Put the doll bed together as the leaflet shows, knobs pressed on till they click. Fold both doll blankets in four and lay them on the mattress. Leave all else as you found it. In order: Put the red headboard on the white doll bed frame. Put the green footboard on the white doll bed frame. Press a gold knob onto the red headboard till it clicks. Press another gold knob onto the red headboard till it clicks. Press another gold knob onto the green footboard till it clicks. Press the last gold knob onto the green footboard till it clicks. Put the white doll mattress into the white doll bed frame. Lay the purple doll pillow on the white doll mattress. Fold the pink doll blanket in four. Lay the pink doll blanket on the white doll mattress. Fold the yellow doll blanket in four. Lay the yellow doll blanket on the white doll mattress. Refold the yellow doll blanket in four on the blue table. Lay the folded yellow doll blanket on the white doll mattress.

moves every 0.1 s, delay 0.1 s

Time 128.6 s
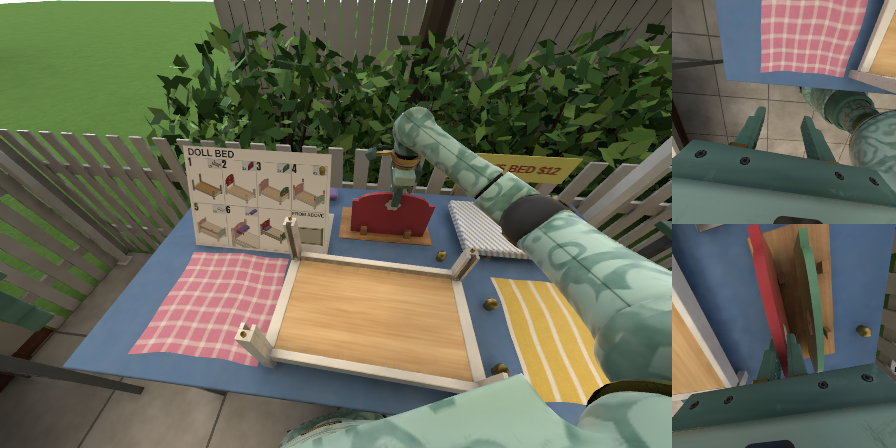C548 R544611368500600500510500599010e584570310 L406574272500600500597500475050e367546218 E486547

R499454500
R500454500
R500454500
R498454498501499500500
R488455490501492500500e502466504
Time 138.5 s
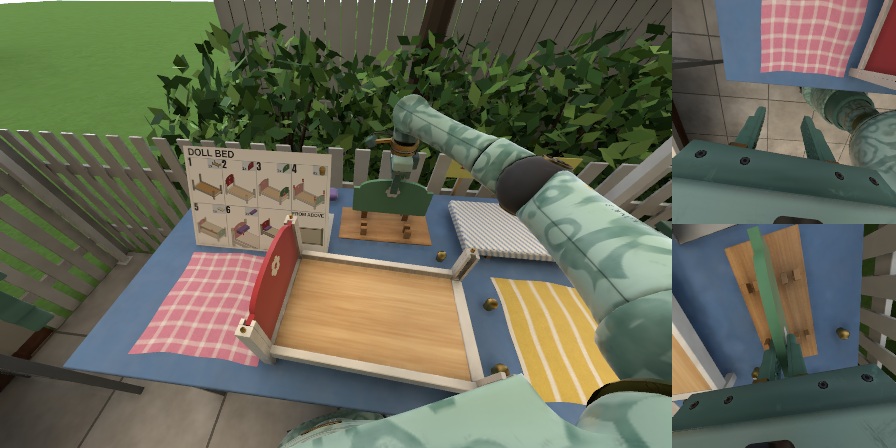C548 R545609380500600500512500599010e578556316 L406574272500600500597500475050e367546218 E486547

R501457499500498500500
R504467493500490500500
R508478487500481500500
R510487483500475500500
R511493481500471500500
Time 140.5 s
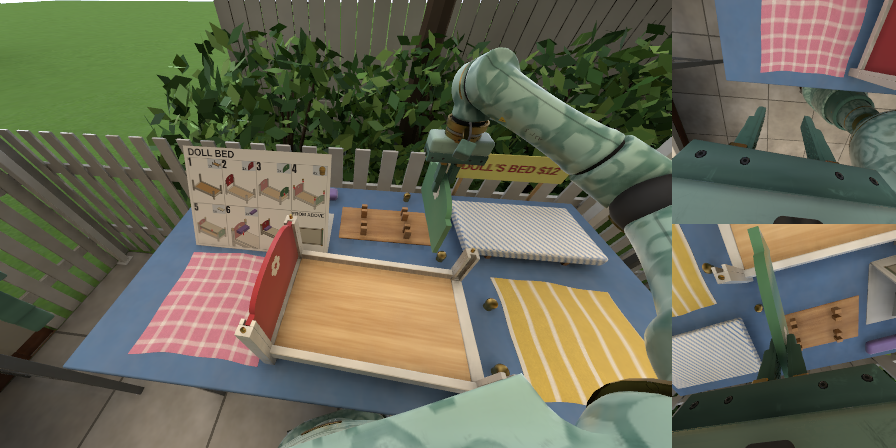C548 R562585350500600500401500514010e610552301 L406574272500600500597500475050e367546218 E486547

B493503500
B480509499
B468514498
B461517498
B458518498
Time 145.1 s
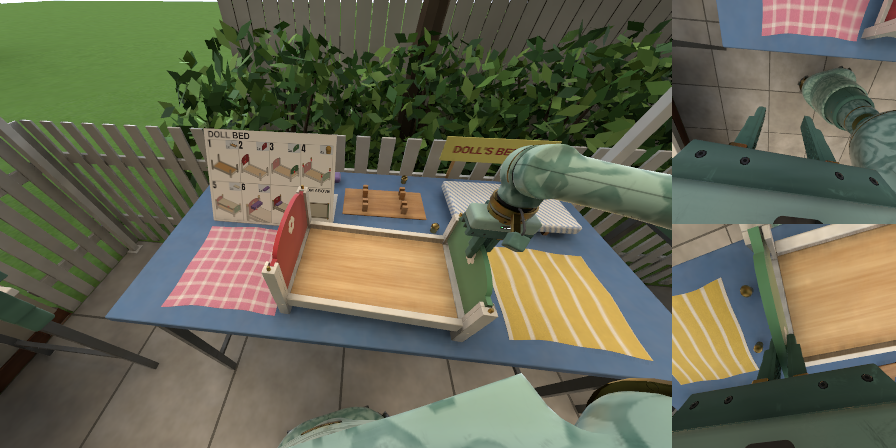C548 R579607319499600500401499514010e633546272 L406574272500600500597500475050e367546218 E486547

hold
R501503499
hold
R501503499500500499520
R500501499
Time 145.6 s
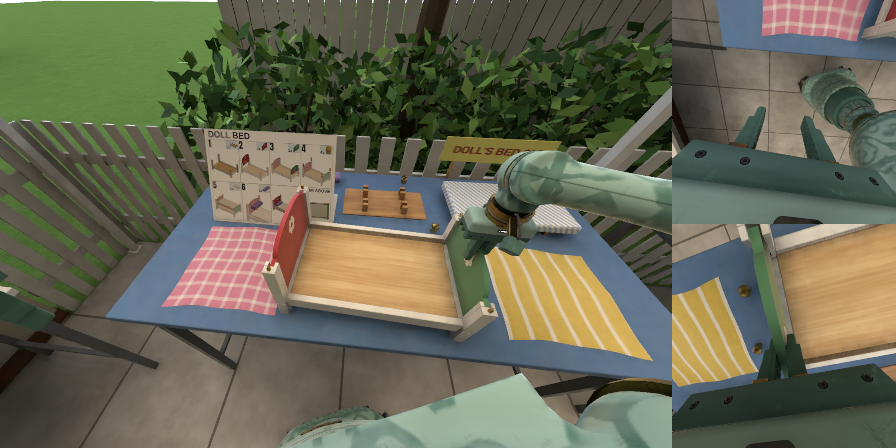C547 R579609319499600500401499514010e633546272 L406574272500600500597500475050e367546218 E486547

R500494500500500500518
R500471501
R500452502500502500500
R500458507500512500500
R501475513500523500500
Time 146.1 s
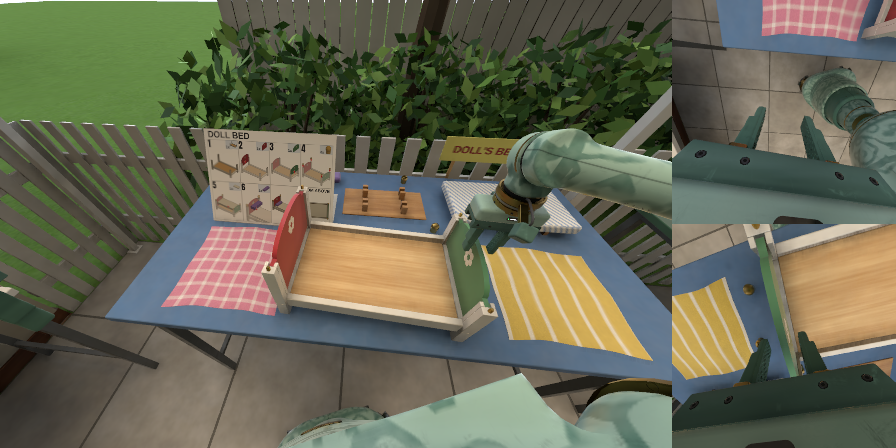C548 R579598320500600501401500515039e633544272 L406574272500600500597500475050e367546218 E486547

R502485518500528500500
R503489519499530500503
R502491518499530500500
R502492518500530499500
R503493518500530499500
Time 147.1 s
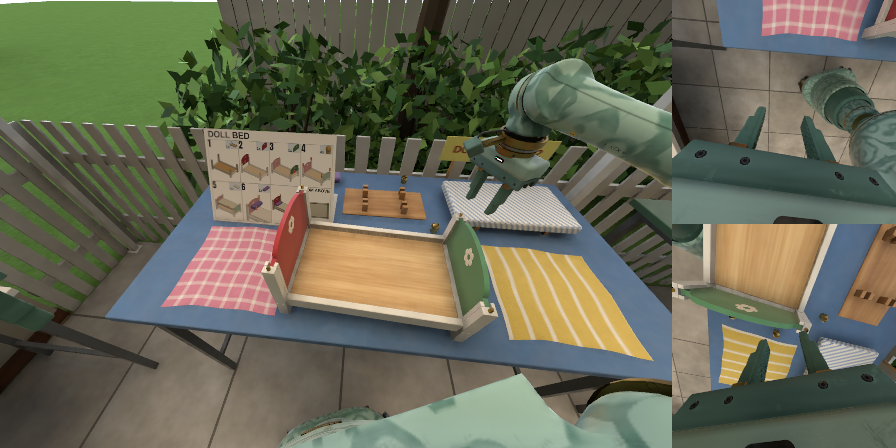C548 R581586340500600500468500595045e626544285 L406573272500600500597500475050e367546218 E486547

R502499521501530499500
R502501521501530500500
R503506522501530500500
R503511521501530500503
R502515516500530500500
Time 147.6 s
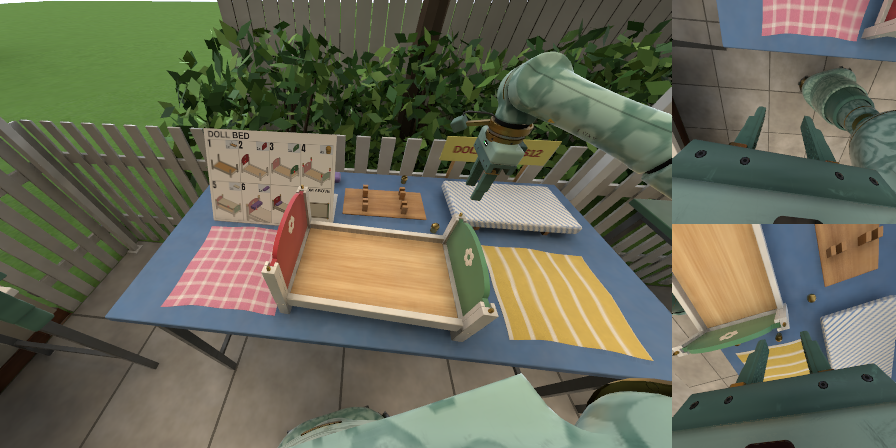C548 R583587352500600500524500597045e621544292 L406573272500600500597500475050e367546218 E486547

R502516512500530499500
R502515508501530499500
R501513506501530500500
R501513506501530500500
R501515507500530500500
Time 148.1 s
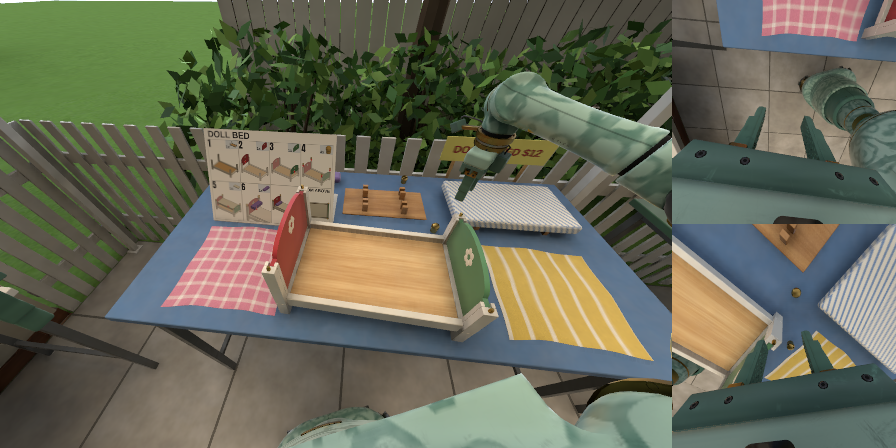C548 R583595359500600500574500568048e617546295 L406573272500600500597500475050e367546218 E486547

R501516507500530500500
R501518507501530500503
R501519506501530500500
R501519506500530500500
R501519507500530500500
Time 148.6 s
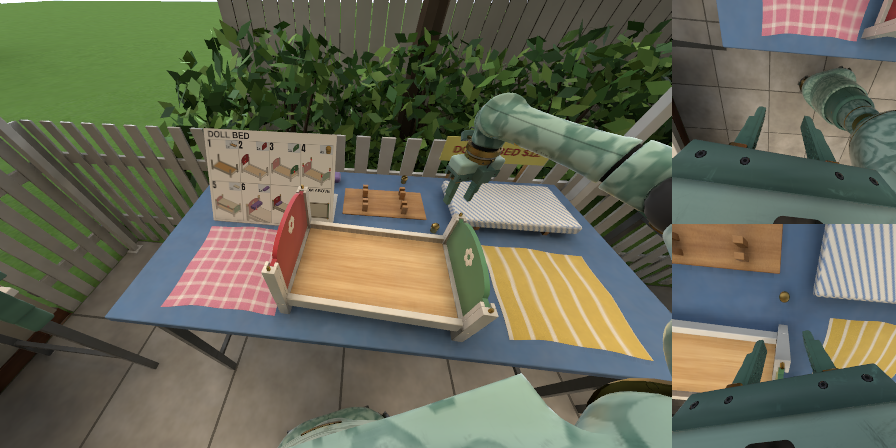C548 R584605363500600500599500516051e615549297 L406573272500600500597500475050e367546218 E486547

R501520507501530500500
R501520507501530500500
R501519507500530500503
R501519507500529500500
R501520507501530499500
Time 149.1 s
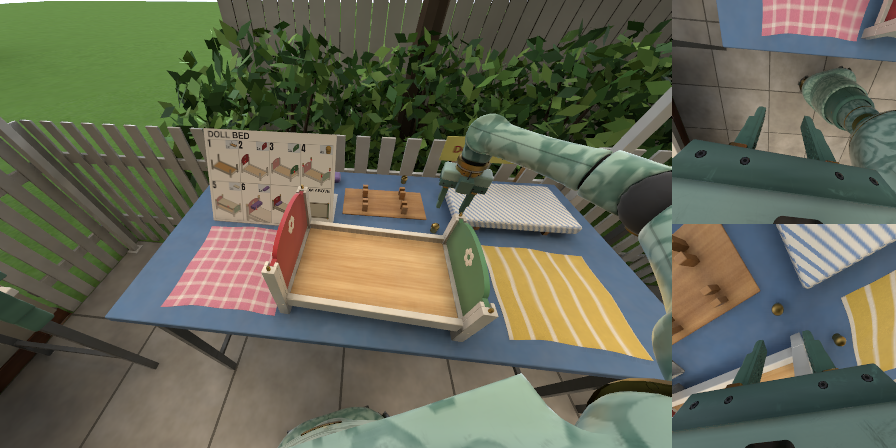C548 R584616367500600499592500460051e611552300 L406573272500600500597500475050e367546218 E486547

R501520506501530499500
R501520506501530500504
R501519507501529500500
R501517506500527500500
R500511504500517500500
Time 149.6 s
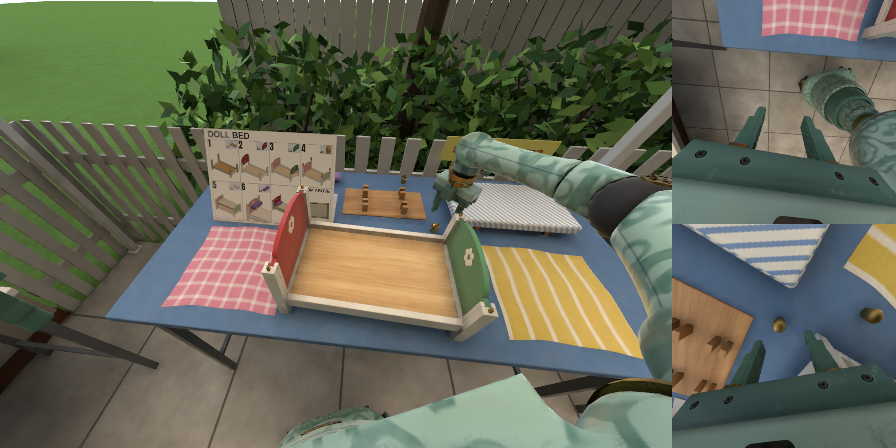C548 R585627371500600500555500417055e606556303 L406573272500600500597500475050e367546218 E486547

R500504501501506500500
hold
hold
hold
R498518501500500500492e493505503
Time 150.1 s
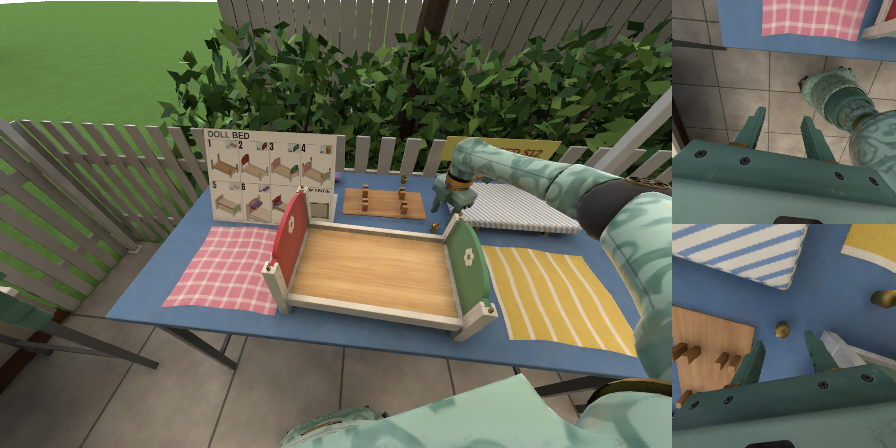C548 R585630372500600500541500409055e604558304 L406573272500600500597500475050e367546218 E486547

R497535501500500500489
R498536501
R499528500
R500515499
hold
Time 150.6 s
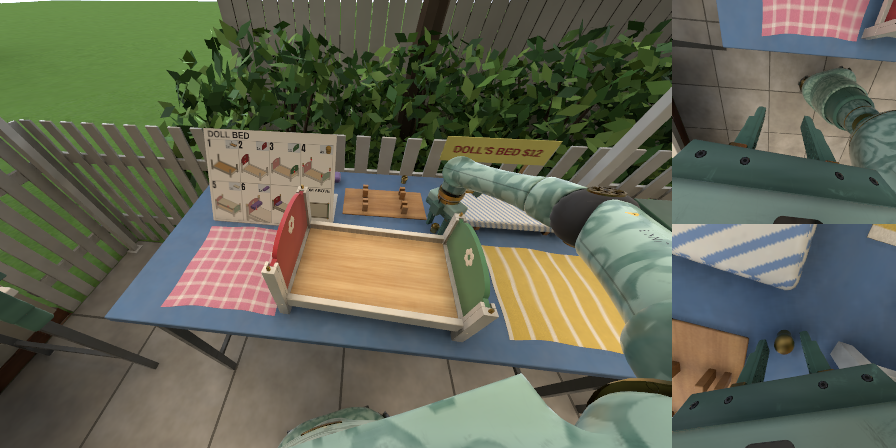C548 R584644372500600500541500409044e598564306 L406573272500600500597500475050e367546218 E486547

hold
R500500499500500500460
R500500500500500500460
R500500500500500500473
hold
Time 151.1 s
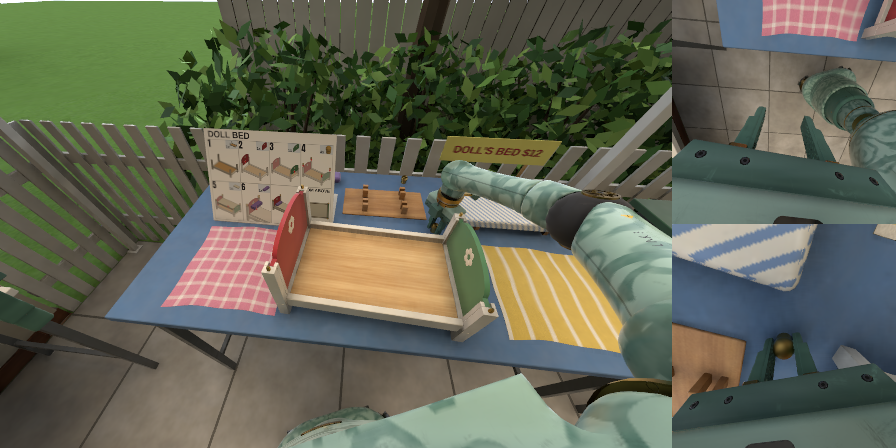C548 R584645372500600500542500409025e598564306 L406573272500600500597500475050e367546218 E486547

hold
hold
R495479501500499500500
R488459503500497500500
R475452505500494500500
R464452507500491500500
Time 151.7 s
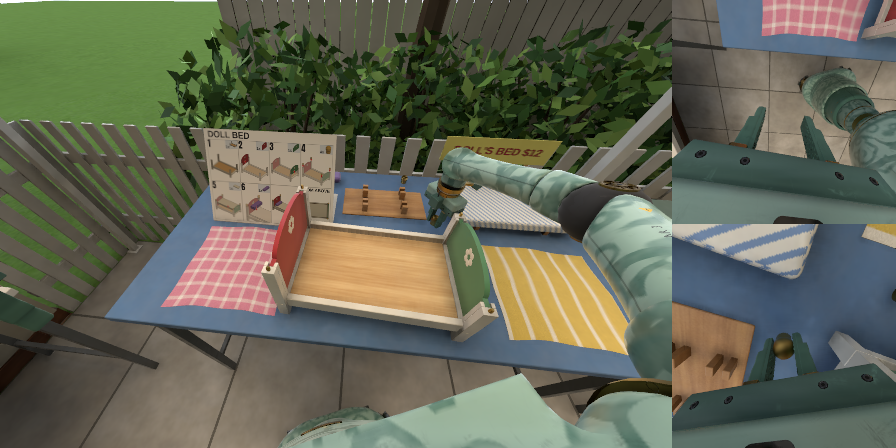C548 R580634373500600501544501410024e600561306 L406573272500600500597500475050e366546218 E486547

R457452509499489500500
R457452510499490500500
R457452510500490500500
R457453509500489500500e471476514
R457453509500490500500
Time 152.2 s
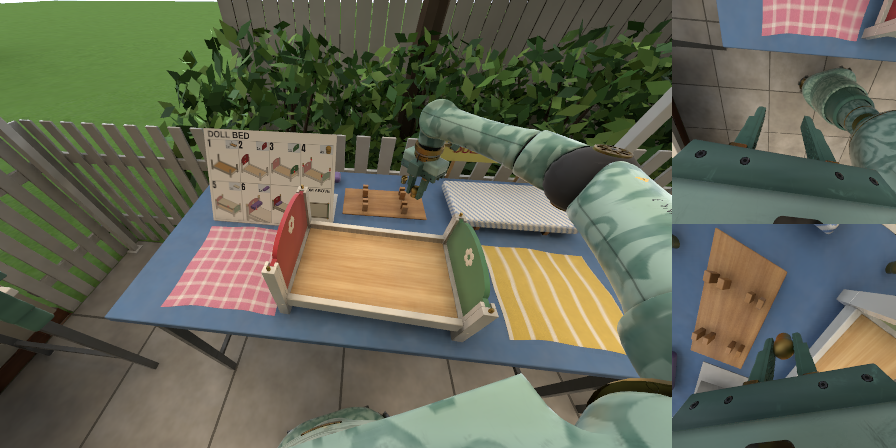C548 R558608378500600500561500421024e591550312 L406573272500600500597500475050e367546218 E486547

R457453509500490500500
R456455507500489500500
R454457503500489500500
R450464496500489500500
R447472488500489500500
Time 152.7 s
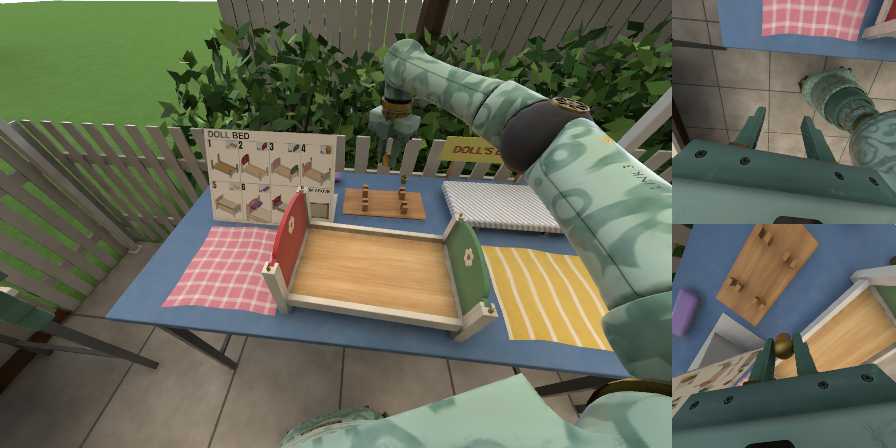C548 R533585381500600500576500434024e571538318 L406574272500600500597500475050e367546218 E486547

R446484477500490500500
R449494466500490500500
R454498458500489501500
R458499453500489501500
R463500448499490500500
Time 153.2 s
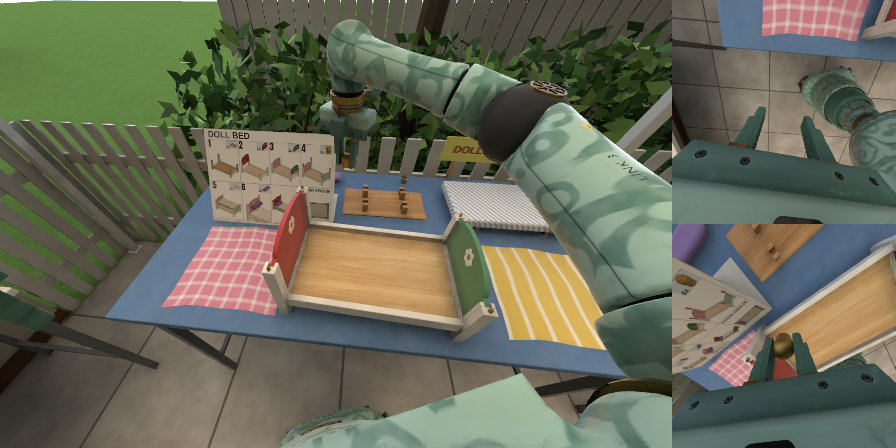C548 R506579364500600501587500451024e561533318 L406574272500600500597500475050e367546218 E486547

R466500445499490500500
R468500445499490501500
R469500445499490501500
R468500444499490500500
R468500443499490500500
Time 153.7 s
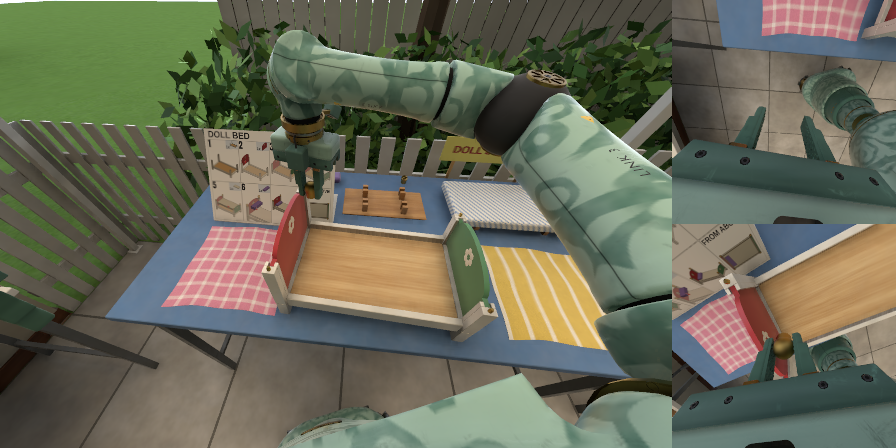C548 R489579338500600501594501467024e558531318 L406574272500600500597500475050e367546218 E486547

R468501443499489500500
R469503446499488500500
R473514453499490501500
R479525462499492501500e478518498
R489524478e488519500
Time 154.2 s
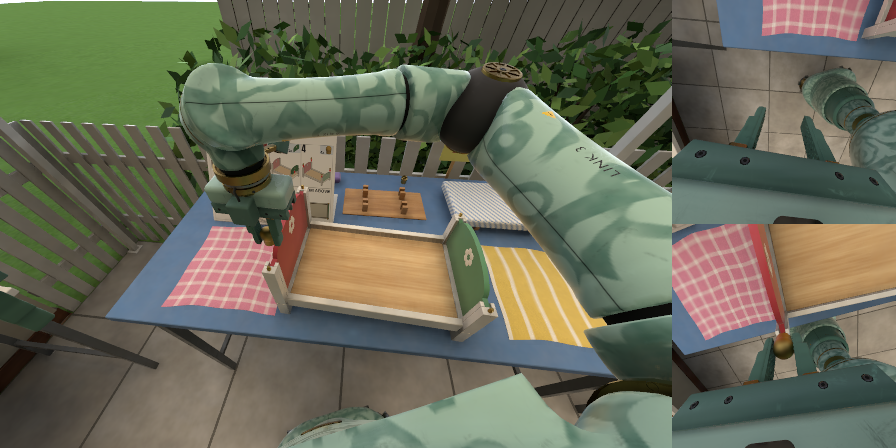C547 R472583307500600500599500488024e544529316 L406574272500600500597500475050e367546218 E486547

R497515493e495511500
R500507500e499505500
Re499502500
hold
R501500500
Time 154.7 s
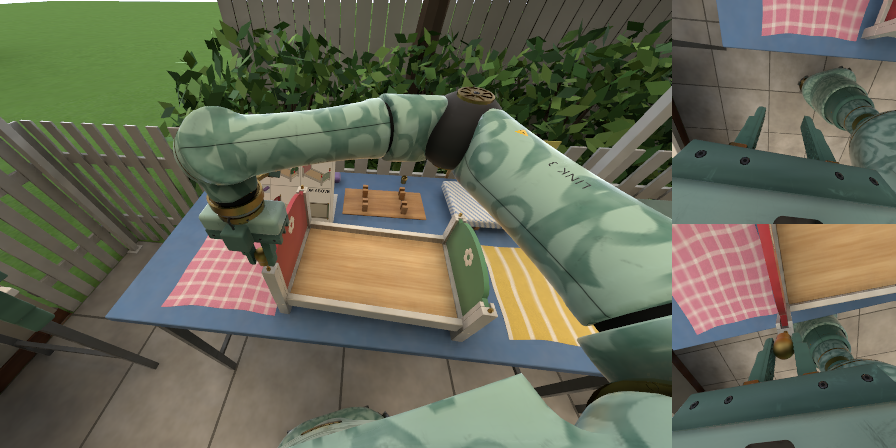C547 R470589303500600500600500490024e541534316 L406574272500600500597500475050e367546218 E486547

R501500500
hold
hold
hold
R501504498
R503508497
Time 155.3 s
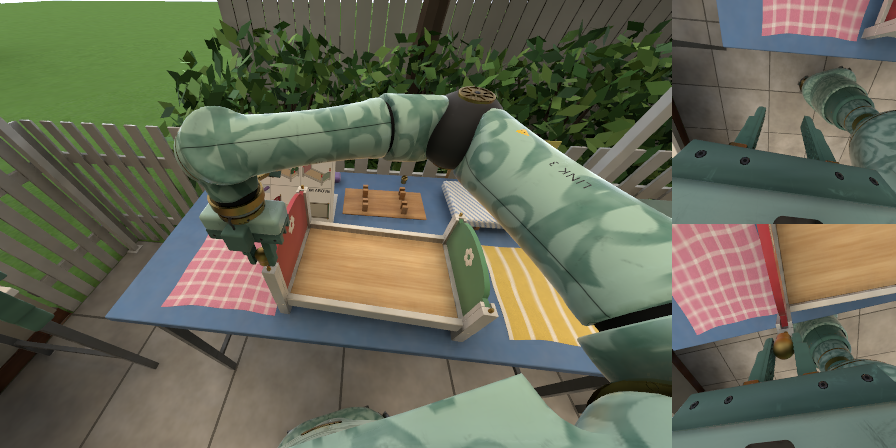C548 R470589303500600500600500490024e541534316 L406574272500600500597500475050e367546218 E486547

R502508497
R501506499
R500506500
R500506500
R500506499
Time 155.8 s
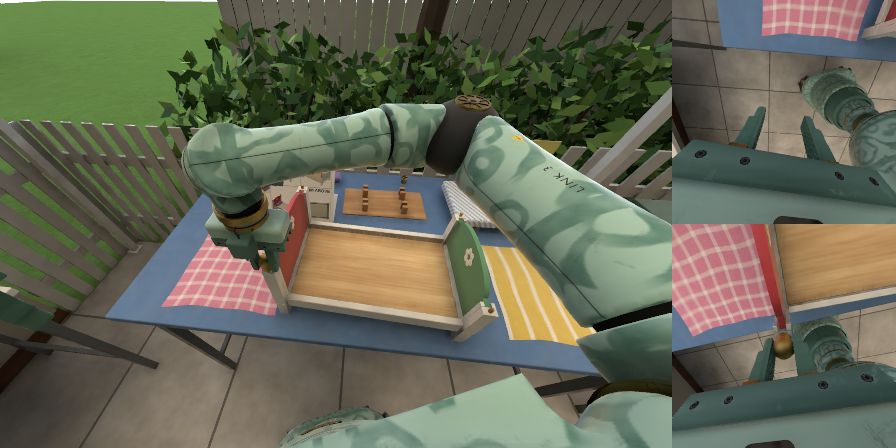C548 R470593303500600500600500490024e541537316 L406574272500600500597500475050e367546218 E486547

R501505499
R501503499
hold
hold
R500506499
R500509499
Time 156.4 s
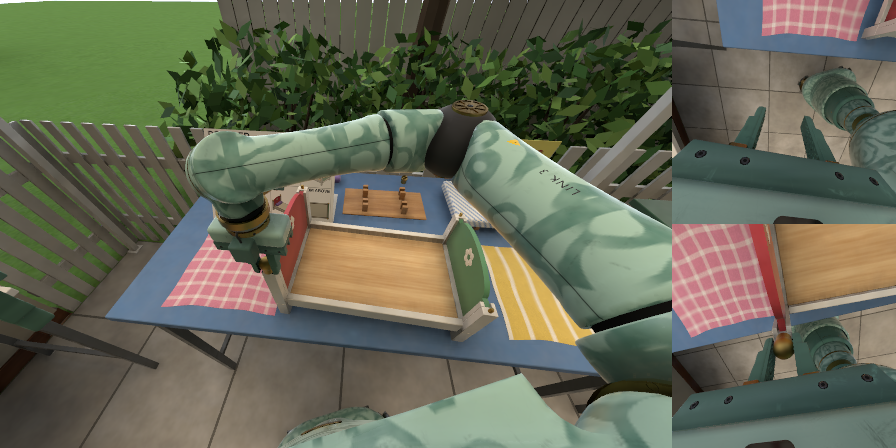C548 R470595303500600500600500490024e541538316 L406574272500600500597500475050e367546218 E486547

hold
R500509499
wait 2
R500502499
R500496499
R500495499e500500500
hold
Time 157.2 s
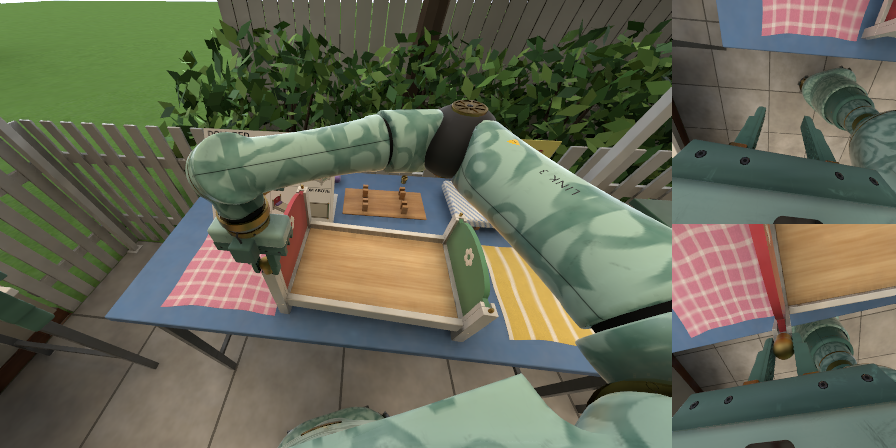C548 R470595303500600500600500490024e541538316 L406574272500600500597500475050e367546218 E486547

hold
R500498499500500500516
R501495500501500500521
R510478502
R521461506
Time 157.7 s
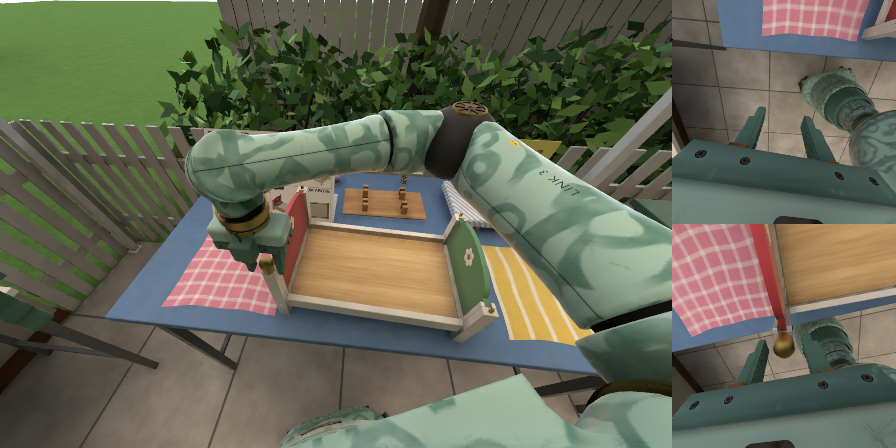C548 R470594303500600500600500491045e541538316 L406573272500600500597500475050e367546218 E486547

R538464512
R553477516e552488504
R560485519499500499500e561498502
R562489519
R562494519
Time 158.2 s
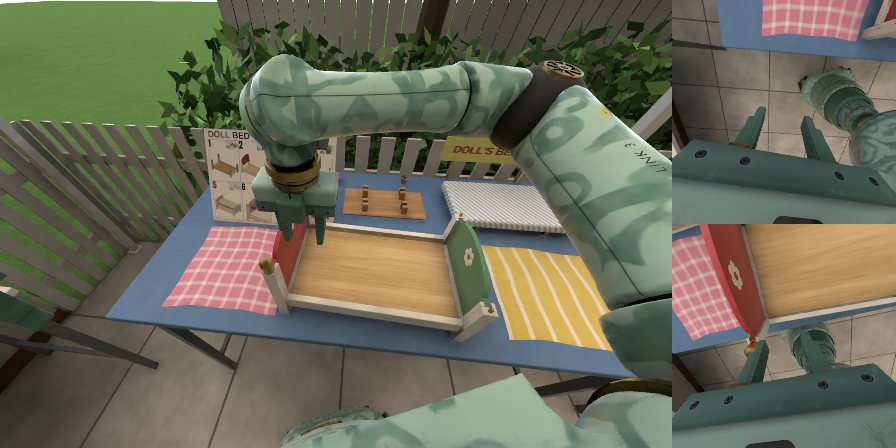C548 R492579310499600501600501490045e564529318 L406574272500600500597500475050e367546218 E486547

R562498519
R562502519e558510483
R561507519e554516480
R557520517
R553533515
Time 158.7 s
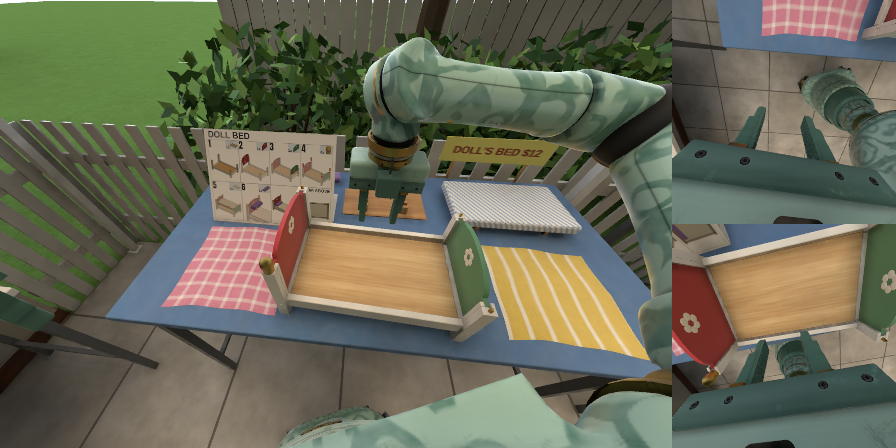C548 R525579321499600500600501490045e596533310 L406574272500600500597500475050e367546218 E486547

R548542514
R544546513
R542548513
R539545512
R525527507
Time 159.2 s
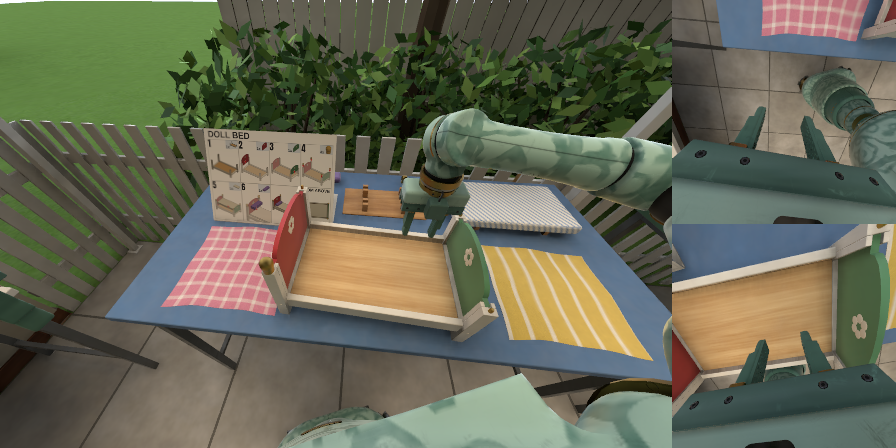C548 R548598328500600500600500490045e615547298 L406573272500600500597500475050e367546218 E486547

R509509501
hold
hold
B500500501
B501497507
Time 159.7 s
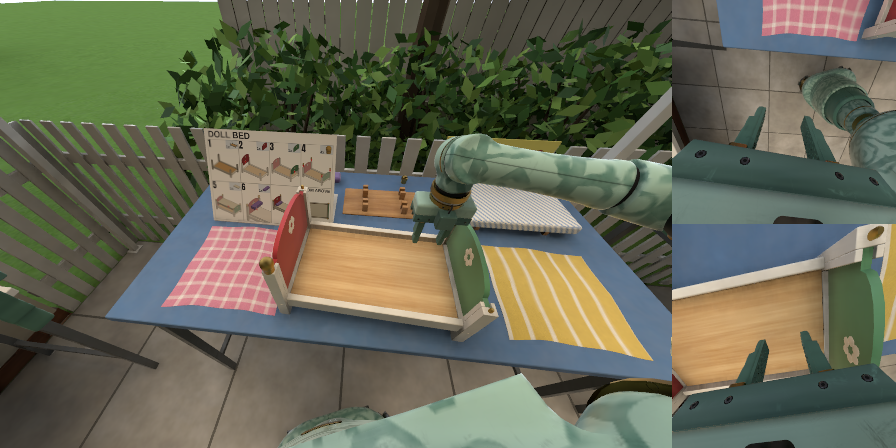C548 R556608330500600500600500490045e618549294 L406574272500600500597500475050e367546218 E486547

R500500500 B503491520
B505485534
B508479547
B510474557
B511471565
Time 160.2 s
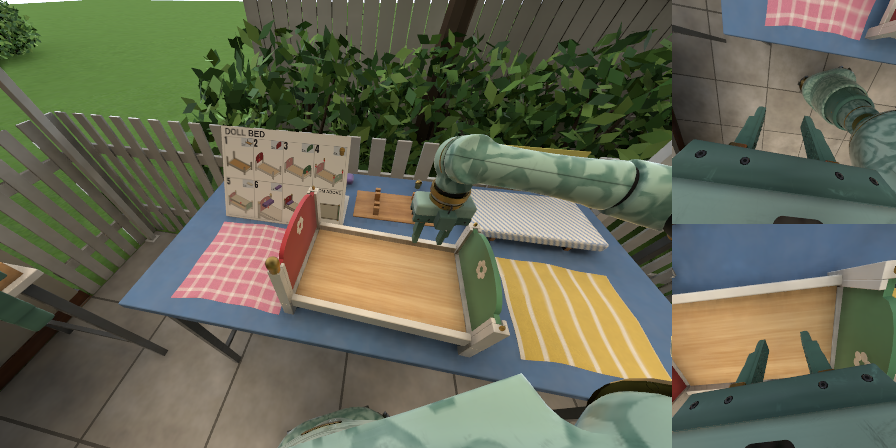C547 R556608331500600500600500490045e618549294 L406574272500600500597500475050e367546218 E486547

B512469570
B513468573
B513469572
B512471567
B510474559
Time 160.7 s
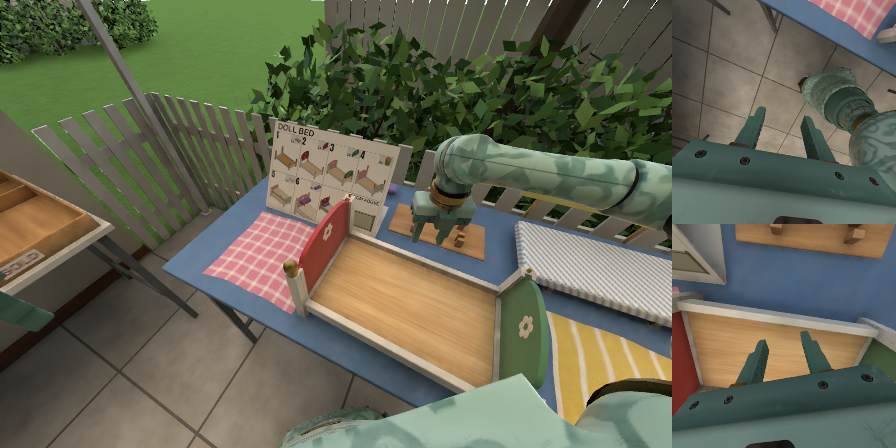C548 R556608331500600500600500490045e618549294 L406573272500600500597500475050e366546218 E486547

B508478550
B506483538
B504489524
B502495511
hold
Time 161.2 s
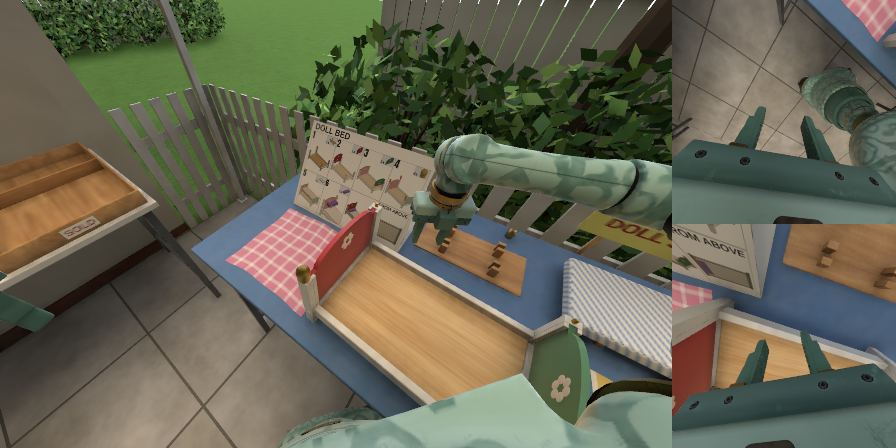C548 R556608330500600500600500490045e618549294 L406573272500600500597500475050e366546218 E486547

hold
hold
hold
E498499
E481491
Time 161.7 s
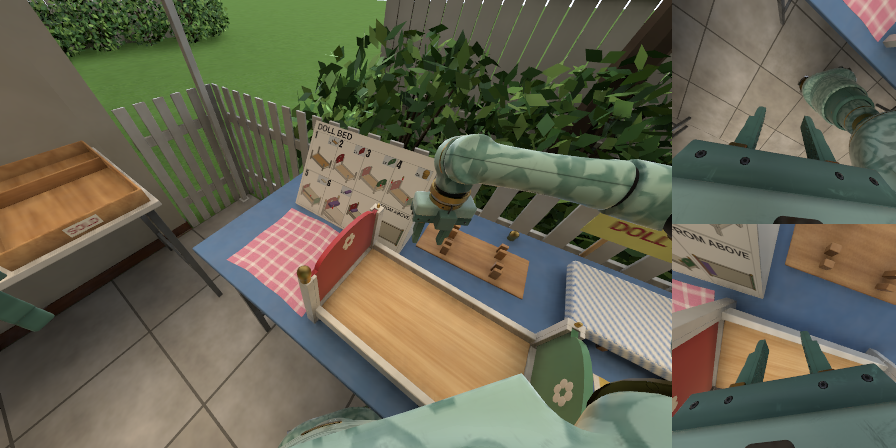C548 R556608331500600500600500490045e618549294 L406574272500600500597500475050e367546218 E486547

E453477
E425463
E413457
E422462
E450475
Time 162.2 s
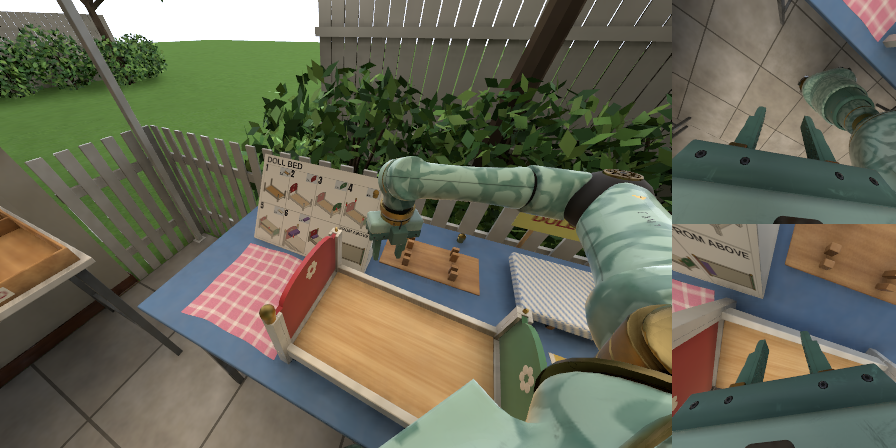C542 R534611338500600500599500511045e602552315 L398576250500600500600500496050e371548189 E474541

hold
hold
hold
hold
hold
